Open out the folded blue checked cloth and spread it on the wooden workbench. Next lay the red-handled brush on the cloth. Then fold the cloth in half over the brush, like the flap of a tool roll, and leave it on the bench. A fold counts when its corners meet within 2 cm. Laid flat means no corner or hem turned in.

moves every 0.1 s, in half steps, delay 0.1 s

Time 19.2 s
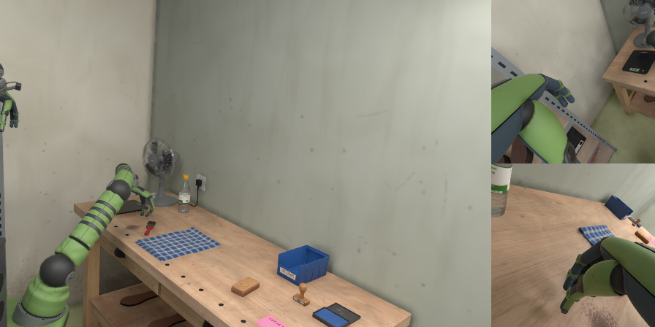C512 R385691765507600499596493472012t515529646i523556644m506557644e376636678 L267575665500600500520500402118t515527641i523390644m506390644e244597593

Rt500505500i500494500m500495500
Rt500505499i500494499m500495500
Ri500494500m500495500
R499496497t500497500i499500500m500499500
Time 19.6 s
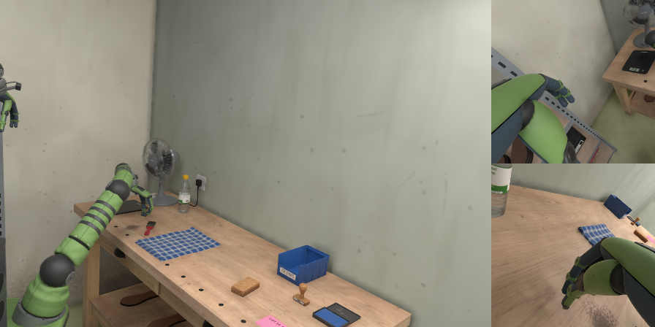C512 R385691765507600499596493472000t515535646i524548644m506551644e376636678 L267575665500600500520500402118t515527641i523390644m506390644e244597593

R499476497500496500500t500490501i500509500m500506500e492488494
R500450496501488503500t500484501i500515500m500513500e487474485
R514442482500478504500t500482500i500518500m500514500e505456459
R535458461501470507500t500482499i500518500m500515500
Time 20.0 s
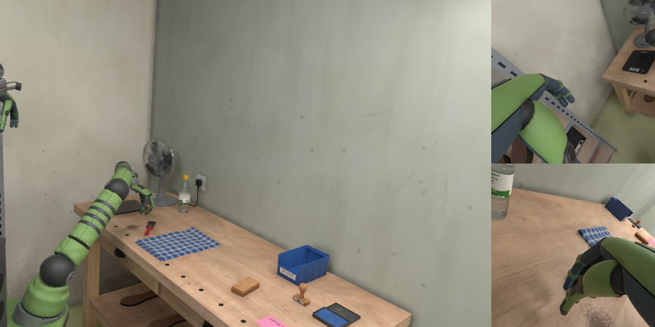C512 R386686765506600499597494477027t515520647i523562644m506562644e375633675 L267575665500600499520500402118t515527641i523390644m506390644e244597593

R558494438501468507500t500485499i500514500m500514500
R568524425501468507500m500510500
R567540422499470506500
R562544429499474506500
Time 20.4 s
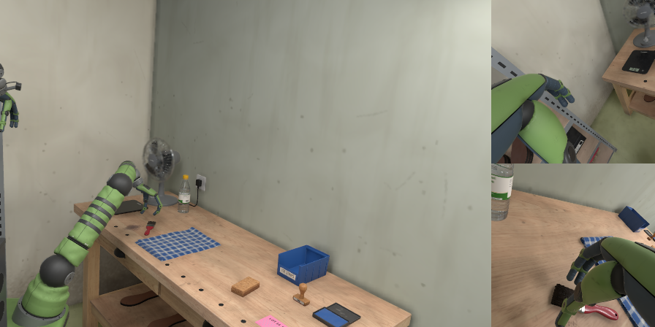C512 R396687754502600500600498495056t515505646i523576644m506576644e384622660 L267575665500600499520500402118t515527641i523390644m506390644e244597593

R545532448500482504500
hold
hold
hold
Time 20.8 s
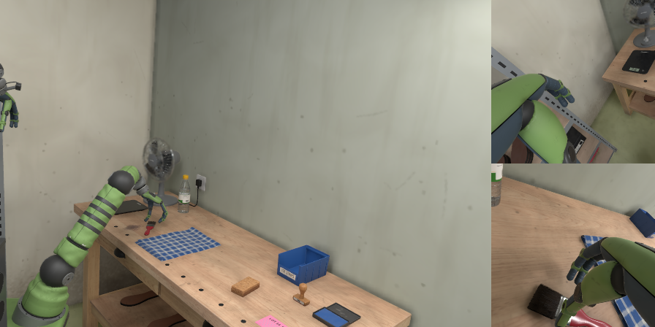C512 R401692748500600500600500504056t515505646i523576644m506576644e386618652 L267575665500600499520500402118t515527641i523390644m506390644e244597593

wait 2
R499498497
R496502498
R488514503499496497500
R482526507
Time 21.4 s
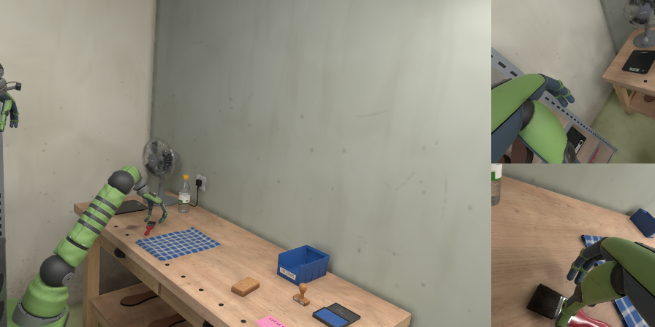C512 R401692748500600500600500504056t515505646i523576644m506576644e387618652 L267575665500600500520500402118t515527641i523390644m506390644e244597593

R483534508500496496500
R489532504501498498500
hold
R496508498
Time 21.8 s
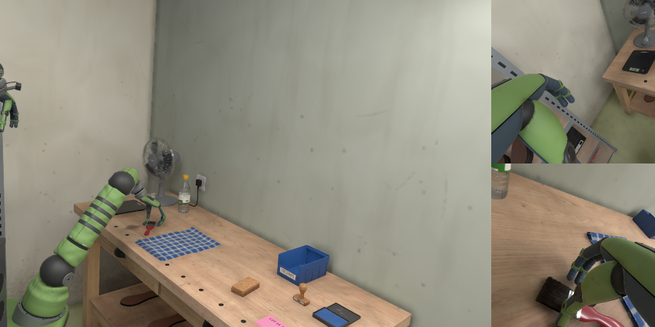C512 R399698749502600500600498506056t515505646i523576644m506576644e386620654 L267575665500600500520500402118t515527641i523390644m506390644e244597593

hold
hold
Rt500504500i500496500m500496500
Rt500505501i500495500m500495500
Rt500505501i500495500m500495500
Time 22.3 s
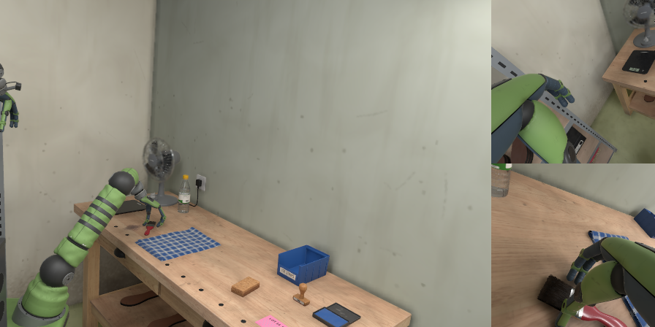C512 R399698749501600500600499506050t515508646i523573644m506573644e386620654 L267575665500600500520500402118t515527641i523390644m506390644e244597593

Rt500505500i500495500m500495500
Ri500495500m500495500
Rt500505500i500495500m500495500
Rt500501500i500495500m500495500
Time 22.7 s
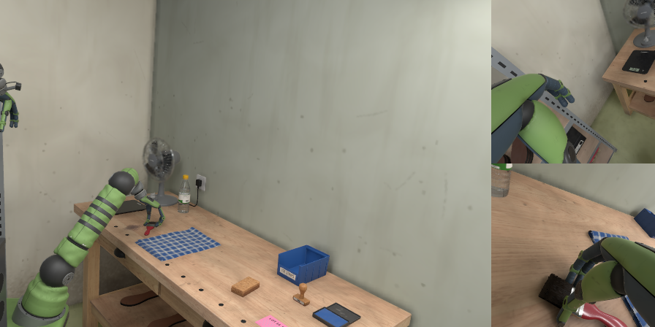C512 R399698749501600500600499506041t515512646i523568644m506568644e386620654 L267575665500600500520500402118t515527641i523390644m506390644e244597593

Rt500503500i500498499m500499499
Rt500510501i499495498m500499499
Rt501516501i499493497m500497498
Ri499492498
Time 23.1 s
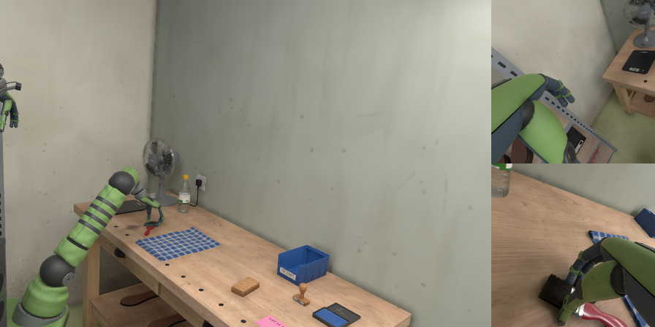C512 R399698749501600500600499506038t514513646i523566643m506567643e386620654 L267575665500600500520500402118t515527641i523390644m506390644e244597593

Rt501516502i499491498m500495499
Rt501515501
Ri499490497m500494498
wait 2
R499496497
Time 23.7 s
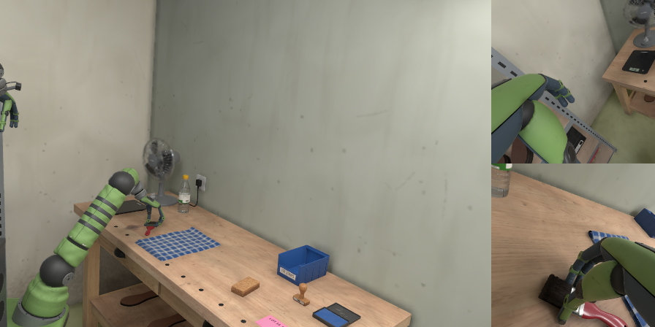C512 R399698749501600500600499506037t514514646i524566644m506567643e386620654 L267575665500600500520500402118t515527641i523390644m506390644e244597593

R497490501501502498500
R481480518501514498500
R463474540501528498500e483538563
R443478560500540500500
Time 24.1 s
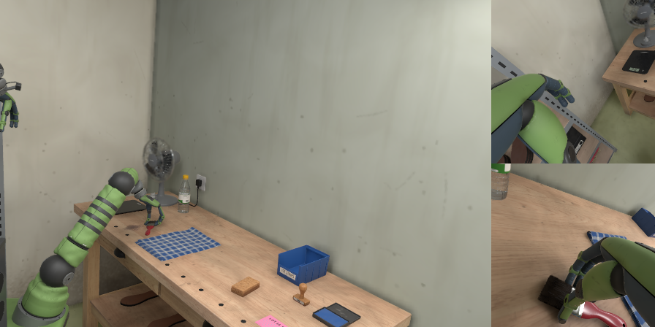C512 R397695752502600501600498499032t514517647i523563643m506565643e385622657 L267575665500600500520500402118t515527641i523390644m506390644e244597593

R432490570500546500500t502513501i499493499m500494499
R427498575500550500500t501506500i500496500m500496500
R425500576498550499500t500502500i500498501m500497501
R429504571498546499500t500504500i500497500m500496500
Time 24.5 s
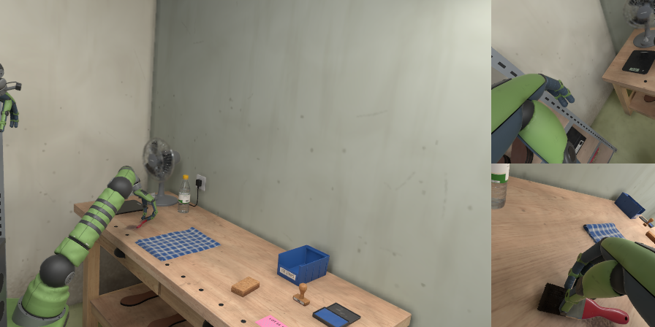C512 R386694764501600500596499473019t515525647i523557642m506561643e377634676 L267575665500600500520500402118t515527641i523390644m506390644e244597593

R434508565498540499500t500506500i499496500m500495500e395596600
R447512551501526498500t500508500i499495499
R460516535501514498500t501509500i499494499m499494499
R476516520t501511500i500493498m499493498
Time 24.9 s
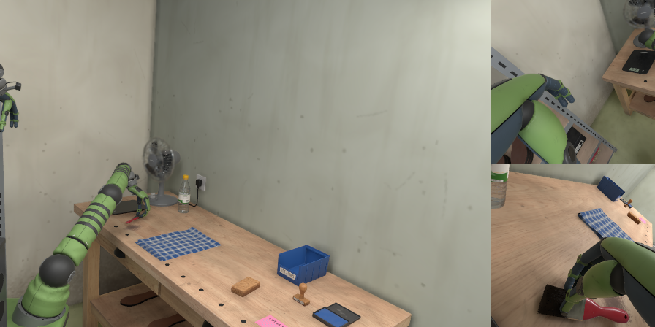C512 R377695773501600499590499456018t514525647i522556643m506561645e362647689 L267575665500600500520500402118t515527641i523390644m506390644e244597593

Rt502512500m500492497
Rt501512499i500494498m500493498
R500510500t501510499i499495499m500495499
Rt501509499i499494499m500495499
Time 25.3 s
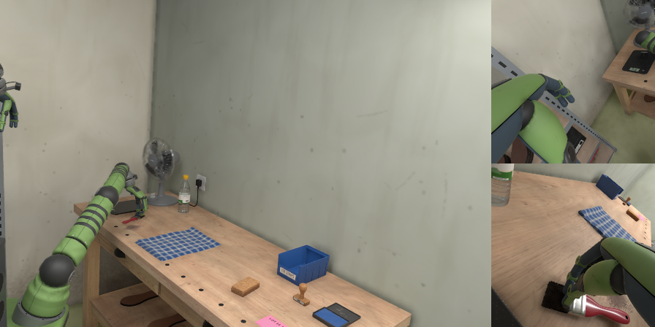C512 R375696775501600499590499456000t514537646i522548641m506551642e360649691 L267575665500600500520500402118t515527641i523390644m506390644e244597593

Rt501509499i499493499m500495500
Rt502510499m500495500
Ri499492498m500496500
R499498497500500500500t502512499m500496500
Ri498492498
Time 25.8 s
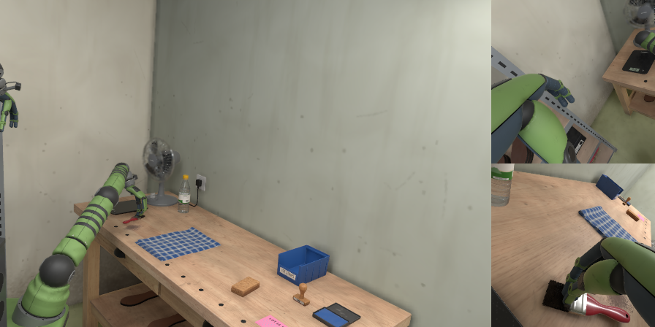C512 R375696775501600499590498456000t514537646i523546642m506547642e360649691 L267575665500600500520500402118t515527641i523390644m506390644e244597593

Rm500496499
R501500498t501512498i499493497
hold
R501490498500496500500t501510499i499495497m500498499
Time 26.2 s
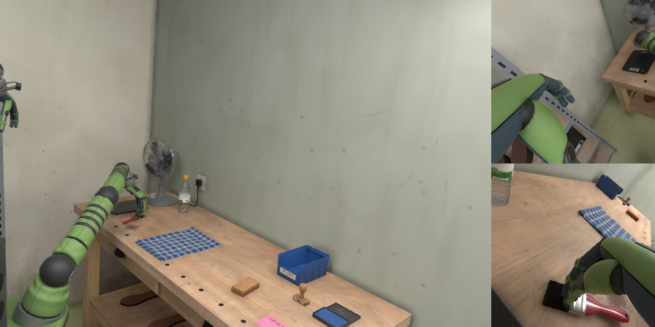C512 R375695775501600499590499456000t514537645i523544643m506546643e360649691 L267575665500600500520500402118t515527641i523390644m506390644e244597593

R502462496500488500500t500493504i502512503m500514503
R509436489500476500500t500464503i501537504m501537503
R526432470500468500500t498447496i501543502m501549500
R547446449500464500500t501457494i500537498m500536498
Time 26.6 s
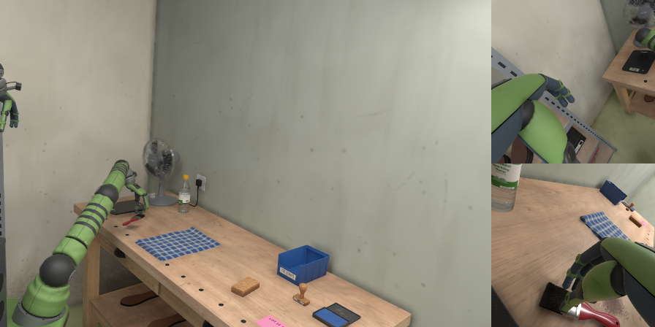C512 R377688773501600499594499465058t514506649i525577647m507580646e362643687 L267575665500600499520500402118t515527641i523390644m506390644e244597593

R567468427502460501500i498521497m499517498
R582482409502458501500t503500500m499505499
R591492398502456501500t501498500e593402359
R593496394500456500500t500501500e576412357
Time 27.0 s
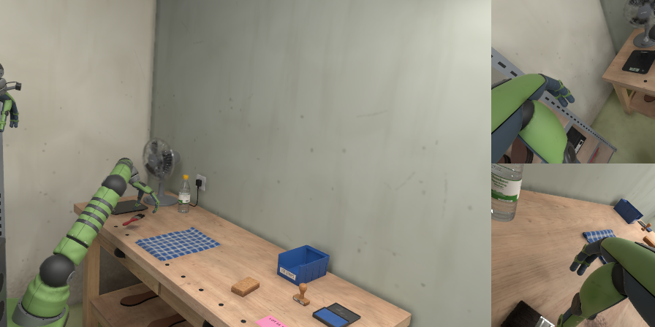C512 R389684761501600500599499488095t516487644i523598644m506598644e377625667 L267575665500600499520500402118t515527641i523390644m506390644e244597593

R593498393499456502500t499497499
R593498394499456502500t499496497
R593498393499456502500t500496497
R595498393500456500500t500498499
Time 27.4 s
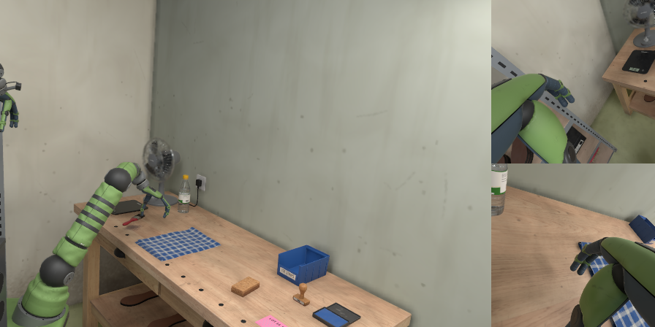C512 R405685744500600500599500513099t515484643i523598644m506598643e384613644 L267575665500600499520500402118t515527641i523390644m506390644e244597593

R595496393500456500500
R596496396500458500500
R594500395500456500500
R596504396500456500500
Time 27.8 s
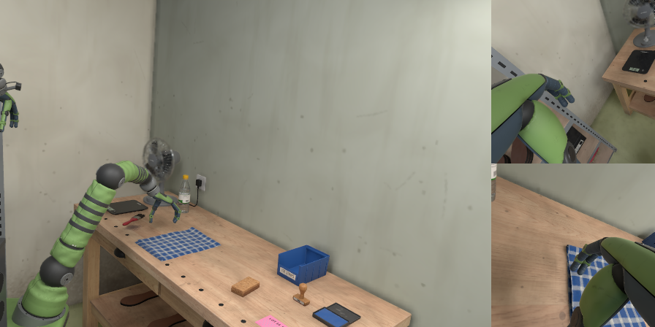C512 R421685727500600500593500537099t515483643i523598644m506598643e382605624 L267575665500600499520499402118t515527641i523390644m506390644e244597593

R594512395500456500500
R593520399500456500500
R585526406500460500500
R576526418502464501500
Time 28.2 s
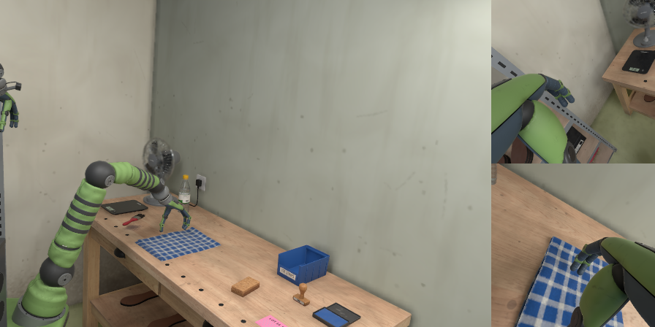C512 R436688710500600500581501559099t515483643i523598644m506598643e377601612 L267575665500600499520500402118t515527641i523390644m506390644e244597593

R555518441503474499500
hold
R510502487
hold
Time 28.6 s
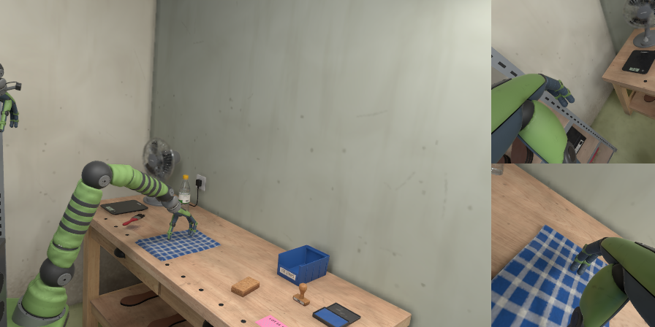C512 R443691703500600501574500568099t515483643i523598644m506598643e376600609 L267575665500600500520500402118t515527641i523390644m506390644e244597593

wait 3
R496496498
hold
hold
R497496497
hold
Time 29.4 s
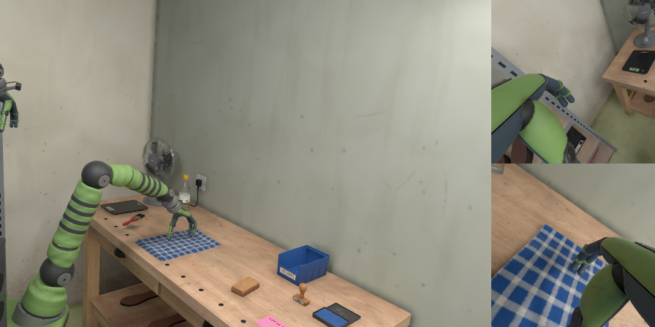C512 R443691703500600501573500568099t515483643i523598644m506598643e376600609 L267575665500600500520500402118t515527641i523390644m506390644e244597593

hold
hold
R498516499
R498534499
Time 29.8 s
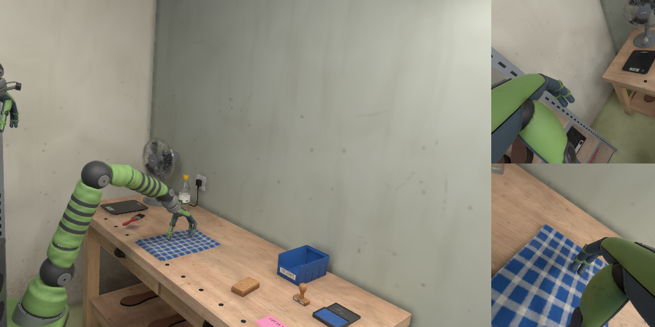C512 R443691703500600501573500568100t515483643i523598644m506598643e376600609 L267575665500600500520500402118t515527641i523390644m506390644e244597593

R498544499
R498540499
R498524499
hold
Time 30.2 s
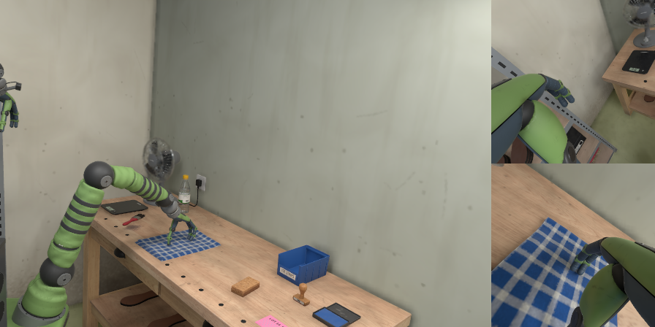C512 R443698703500600501574500568100t515483643i523598644m506598643e378601611 L267575665500600500520500402118t515527641i523390644m506390644e244597593

hold
hold
R495502507497514501500
R492504514497528501500m500501501
R491504520499540502500
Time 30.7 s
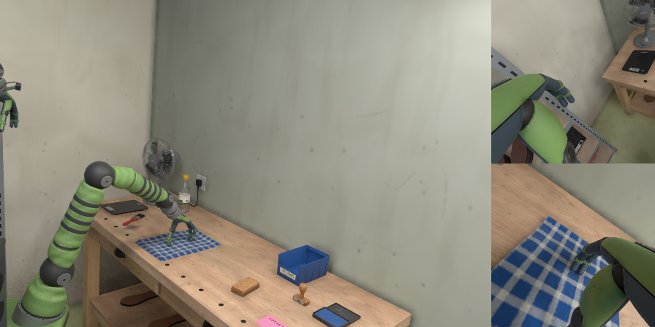C512 R443698703500600500576500565100t515483643i523598644m506598643e378601612 L267575665500600500520500402118t515527641i523390644m506390644e244597593

R490504522500544500500
R491504525500544500500i500502500
R491504525500544500500
R491502525500546500500t501500500i501502500
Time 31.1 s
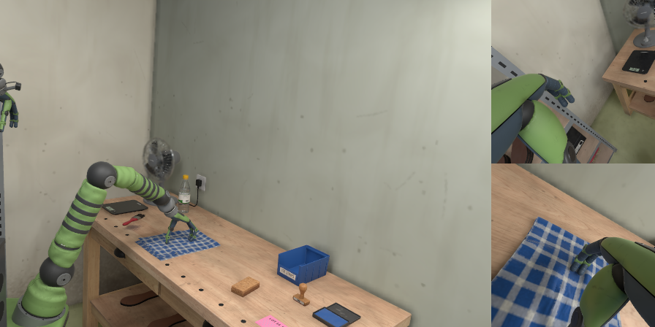C512 R441698707500600501589500546099t514483643i523598644m506598644e380603616 L267575665500600500520500402118t515527641i523390644m506390644e244597593

R491502525500546500500
R491502526499546502500
R489502526499544502500i500501500
R489504526499544502500t502500500
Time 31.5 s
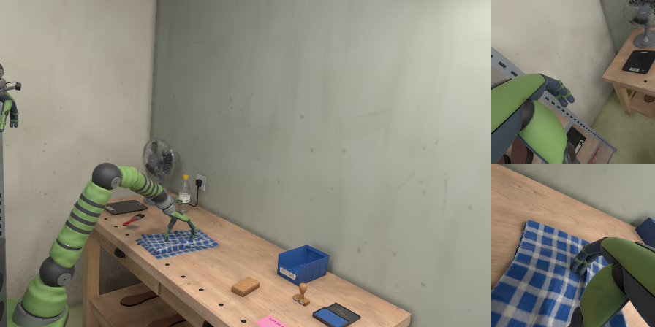C512 R440698711500600501598500522100t515483643i524599644m506599644e384605622 L267575665500600500520500402118t515527641i523390644m506390644e244597593

R489504524500544500500
R489504524500546500500
R487504525499546502500
R487502525499546502500m501497500
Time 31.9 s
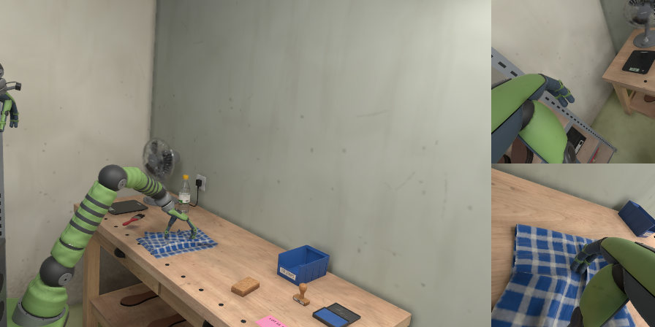C512 R439698715501600501600499497101t516484643i523599644m506601644e387608629 L267575665500600500520500402118t515527641i523390644m506390644e244597593

R487502525499544502500
R487502525499544502500e523532552
R489504524499544502500i499500500m500497501
R489502524499546502500t501500500i499499500m499497501
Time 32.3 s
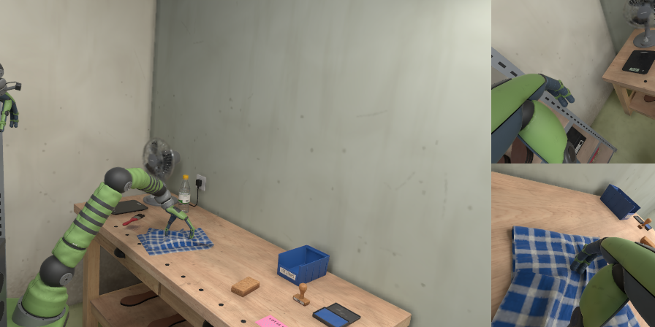C512 R438698719501600500596499472101t516484643i523599644m507600643e390613638 L267575665500600500520500402118t515527641i523390644m506390644e244597593

R489502524500546500500t500500501m499496501
R488504523502546501500t499500500
R488504523502546501500t499500500
R488504523501546503500t501500499
